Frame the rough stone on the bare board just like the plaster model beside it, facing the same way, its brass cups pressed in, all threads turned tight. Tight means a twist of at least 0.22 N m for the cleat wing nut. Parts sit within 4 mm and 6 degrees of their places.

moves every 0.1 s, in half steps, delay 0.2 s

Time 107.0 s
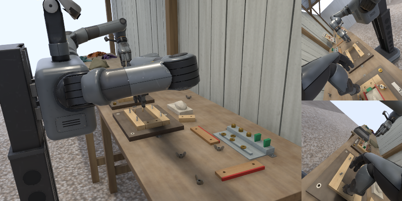C519 R484599534498600499461501592054t517512624i527582625m506582625r487540567e521541428 L457575641500600500464500593054t516489624i527418625m506418625r487460566e391532604

R500500500t500497500i500503500m500503500
R506500502500502500500t500493500i501507500m500508500
R522504511500506500500m500507500
R541508519500510500500
R559514529500514500500
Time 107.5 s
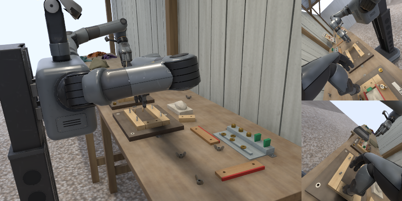C519 R486599535498600498462501593063t517507624i527587625m506587625r487540567e521541428 L457576641499600500464500593054t516489624i527418625m506418625r487460566e391532604

R574518536501518498500
R580524538501520498500e503512521
R583528541500520500500e503512528
R583530541501520498500e503518531
R583536541501520498500e502522535
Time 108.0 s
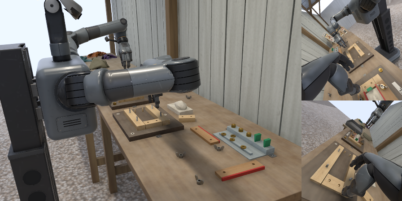C519 R504604544498600499477501597068t517505624i527589625m506589625r487540567e522545434 L457576641499600500464500593054t516489624i527418625m506418625r487460566e391532604

R580538541501520498500e501524537
R577542538501520498500e499528538
R574544536501518498500e496526539
R570544535501516498500
R557534529501514498500
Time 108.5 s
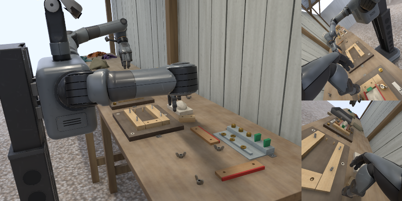C519 R527615555498600499496501600068t517505624i527589625m506589625r487540567e521551445 L457576641499600500464500593054t516489624i527418625m506418625r487460566e391531604

R541526519501510498500
R524516509500506497500
R511506506
R503500503
hold
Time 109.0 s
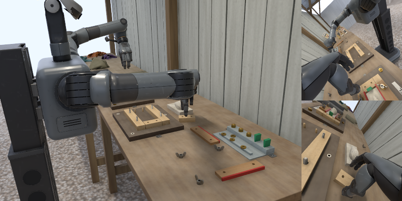C519 R539622560499600499506501600068t517505624i527589625m506589625r487540567e520556452 L457576641499600500464500593054t516489624i527418625m506418625r487460566e391532604

R500500500
hold
Rt500502500m500497500
R500502500t500504500i500498500m500495500
R500506500t500505500m500495500
R503514500503500500500m500495500
R504522498t500504500i500498500m500495500
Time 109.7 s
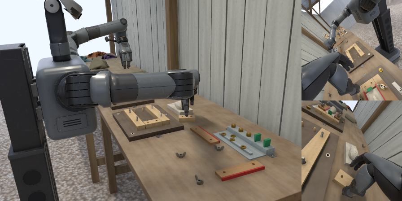C519 R539623561499600499506501600063t517507624i527588625m506586625r487540567e520556452 L457576641499600500464500593054t516489624i527418625m506418625r487460566e391532604

R504530498501502498500t500504500i500498500m500495500
R503532500i500498500m500495500
R500528500t500504500i500497500m500494500
R500522500m500494500
R500512500t499504500i500497500m500494500
